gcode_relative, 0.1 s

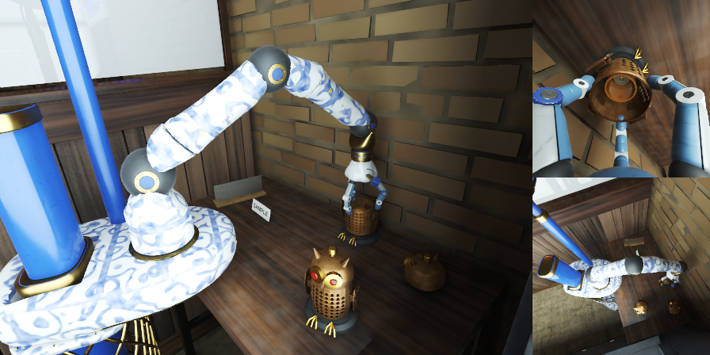R 626 57 114, 3 1 -100, -78 63 -1, 82, tips 0 -50 146, 42 24 146, -43 24 146. Base. Camera 145 -647 561, 24 89 -38, 96 -29 -7

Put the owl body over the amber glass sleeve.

G91 G1 X0.0 Y0.1 Z-2.2 A0.2 B0.0 C0.2 S67.4
